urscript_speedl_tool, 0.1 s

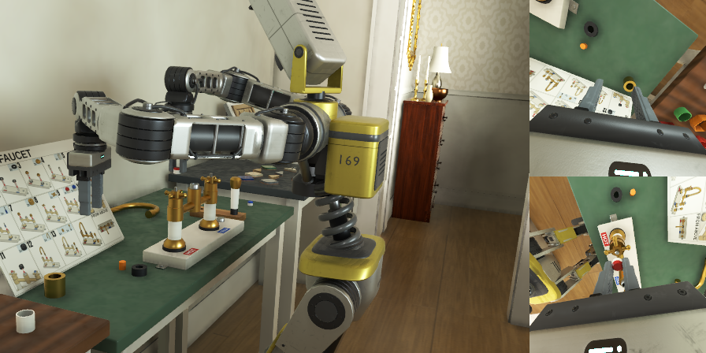R -195 266 1338, 0 100 0, -94 0 34, 18. L -345 321 1143, 0 100 0, -9 0 -100, 51. Base. Camera 502, 1 20 98, 100 -6 0

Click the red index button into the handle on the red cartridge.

speedl(in_tool([0.004, 0.002, 0.012, 0.00, 0.00, 0.00]), a=5) # right
rq_move(253) # right
speedl(in_tool([0.000, 0.000, 0.000, 0.00, 0.00, 0.00]), a=5) # left
rq_move(136) # left
set_base([0.000, 0.000, 0.00])
